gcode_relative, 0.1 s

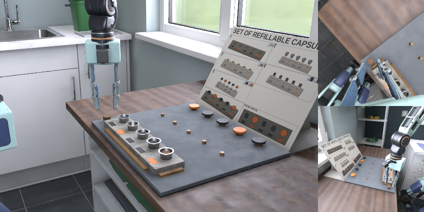R 408 121 76, 0 0 -100, 87 -49 0, 40. Camera -34 -797 424, 53 77 -34, 82 -57 0

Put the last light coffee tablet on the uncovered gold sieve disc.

G91 G1 X-0.2 Y0.5 Z-3.4 A0.0 B0.1 C2.6 S40.2
